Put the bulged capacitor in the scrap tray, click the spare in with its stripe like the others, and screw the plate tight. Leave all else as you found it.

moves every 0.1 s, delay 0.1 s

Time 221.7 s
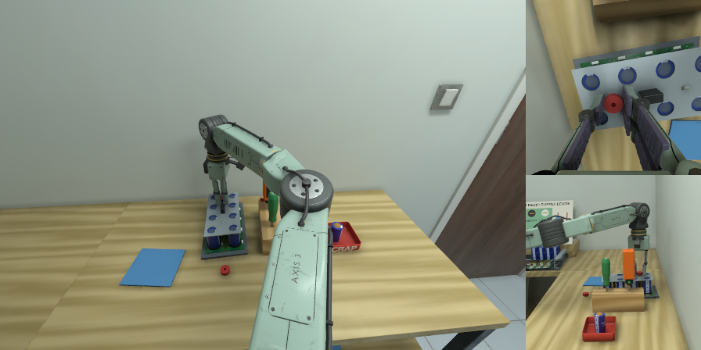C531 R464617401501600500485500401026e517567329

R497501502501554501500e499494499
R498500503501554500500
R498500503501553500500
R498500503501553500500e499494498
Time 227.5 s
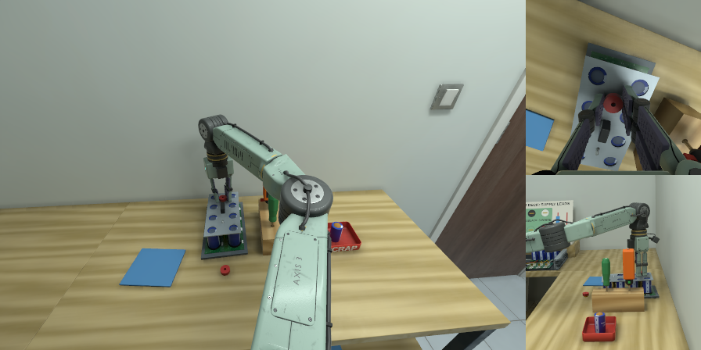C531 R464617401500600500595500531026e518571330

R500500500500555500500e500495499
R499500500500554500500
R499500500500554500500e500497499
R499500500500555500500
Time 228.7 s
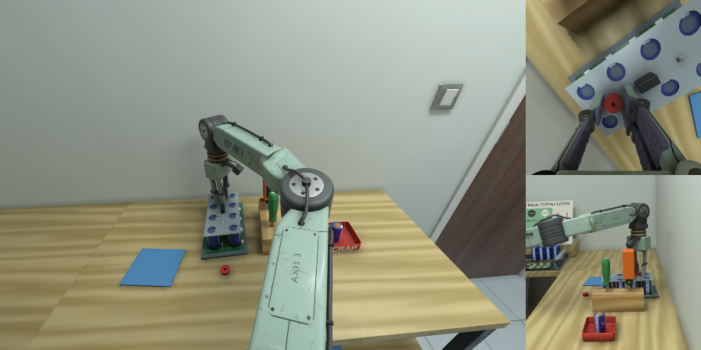C531 R464617401500600499439500421026e517566329

R498500503501554500500e498495499
R498500503501555500500
R499500503501554500500e499493498
R499500503501554500500
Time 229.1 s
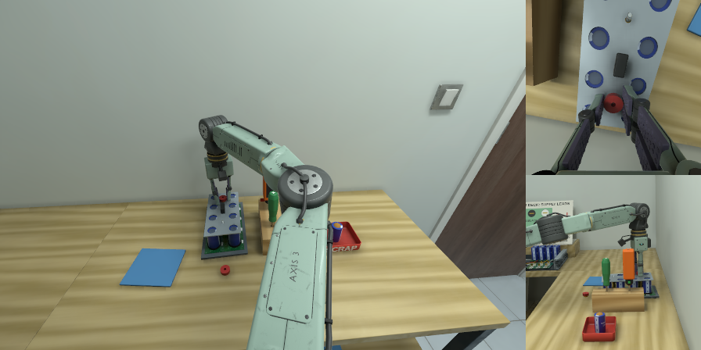C531 R464617401500600499402500481026e517564329

R499500503501554499500e498494498
R499500503501555499500
R500500503501554499500e497492498
R500500503501554499500
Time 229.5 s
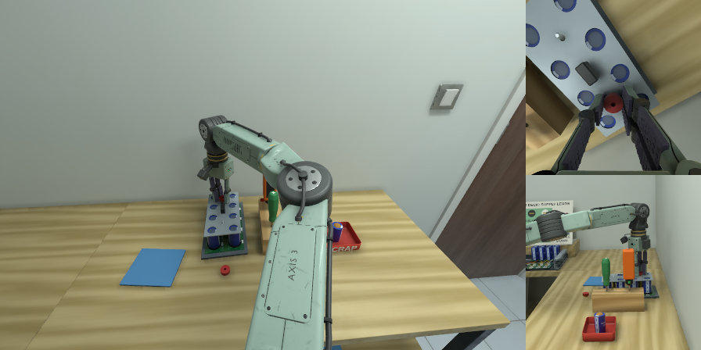C531 R464617401500600499419500558026e517562328

R500500503501554499500e497492498
R500500502501554500500
R501500502500555500500e497492498
R501500502500554500500
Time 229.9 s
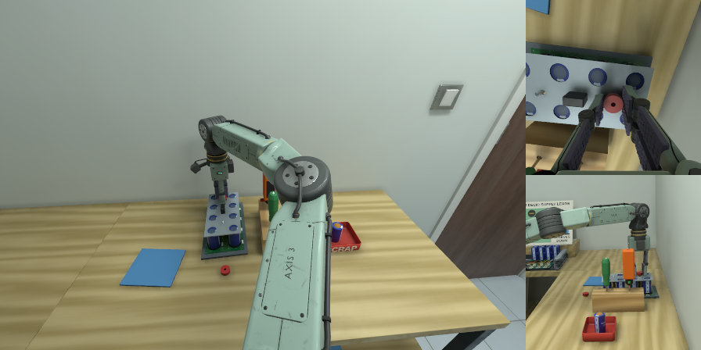C531 R463618401500600500487500599026e516559327

R501500502500552499510
R501500501500533499509e496494499
R500500501500514500500
R499500500
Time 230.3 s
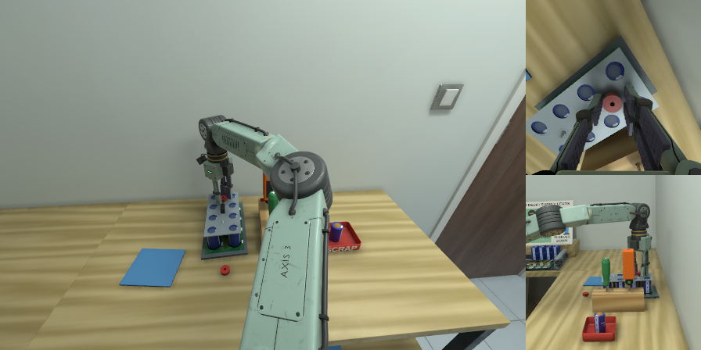C531 R464618401500600500552500585034e515556327

hold
hold
hold
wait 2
R500500500500478500500
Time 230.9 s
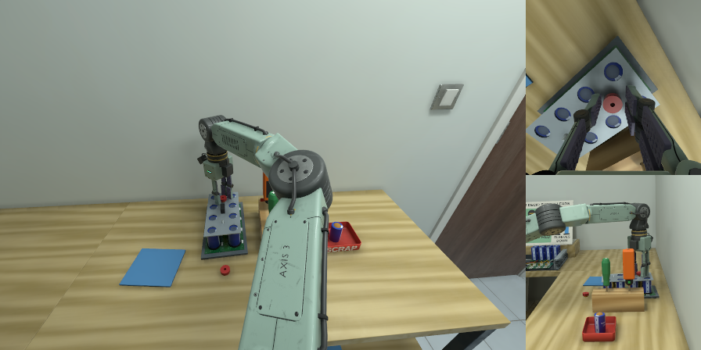C531 R464618401500600500555500584035e515556327

R500500500500455500500
R500500500500447500500e503506501
R500500500500446500500
R500500500500445500500e502505501
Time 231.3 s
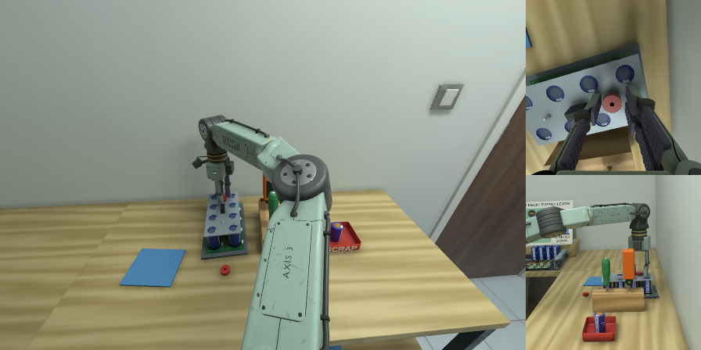C531 R464618401500600500505500600035e515558327

R500501500500445500500
R500500500500446500500
R500500500500447500500e501505501
R501500500500446500500
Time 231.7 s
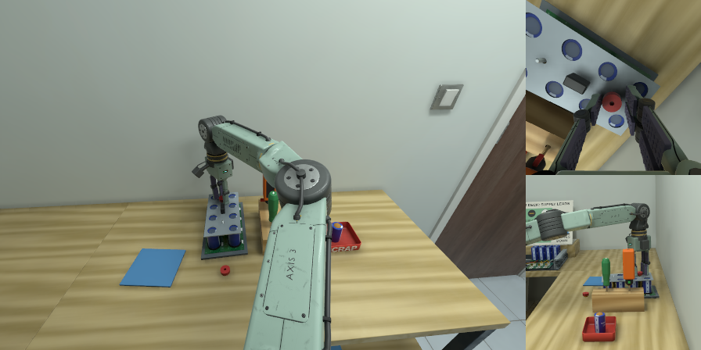C531 R463618401500600500430500572035e517562328

R500499500500446500500e501504501
R500500500500447500500
R500500500500447500500e501505501
R500501500500446500500
